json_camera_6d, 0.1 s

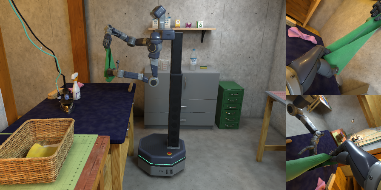R -338 -452 2134, -22 97 -1, 34 7 -94, 0, tips 13 43 125, 21 53 126, 4 52 127, -12 47 122, -28 49 109. L -288 -244 2172, 12 -18 98, 99 3 -11, 27, tips 15 -26 124, 21 -67 125, 4 -68 125, -12 -69 121, -27 -71 109. Base. Camera 1511, 0 -95 -32
{"right": {"position": [-0.338, -0.452, 2.134], "rotation": [0.912, 0.211, 0.351, 0.344, 0.071, -0.936], "gripper": 0.000, "thumb": [0.013, 0.043, 0.125], "index": [0.021, 0.053, 0.126], "middle": [0.004, 0.052, 0.127], "ring": [-0.012, 0.047, 0.122], "little": [-0.028, 0.049, 0.109]}, "left": {"position": [-0.288, -0.244, 2.172], "rotation": [0.014, -0.984, -0.179, 0.993, 0.035, -0.112], "gripper": 0.027, "thumb": [0.015, -0.026, 0.124], "index": [0.021, -0.067, 0.125], "middle": [0.004, -0.068, 0.125], "ring": [-0.012, -0.069, 0.121], "little": [-0.027, -0.071, 0.109]}, "base": [0.000, 0.000, 0.000]}

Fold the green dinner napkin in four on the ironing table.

{"right": {"position": [-0.338, -0.452, 2.134], "rotation": [0.912, 0.211, 0.351, 0.344, 0.071, -0.936], "gripper": 0.000, "thumb": [0.017, 0.063, 0.119], "index": [0.020, 0.042, 0.122], "middle": [0.005, 0.044, 0.124], "ring": [-0.012, 0.047, 0.122], "little": [-0.028, 0.049, 0.109]}, "left": {"position": [-0.288, -0.243, 2.170], "rotation": [0.014, -0.984, -0.179, 0.993, 0.035, -0.112], "gripper": 0.027, "thumb": [0.015, -0.026, 0.124], "index": [0.021, -0.068, 0.125], "middle": [0.004, -0.068, 0.125], "ring": [-0.012, -0.069, 0.121], "little": [-0.027, -0.071, 0.109]}, "base": [0.000, 0.000, 0.000]}
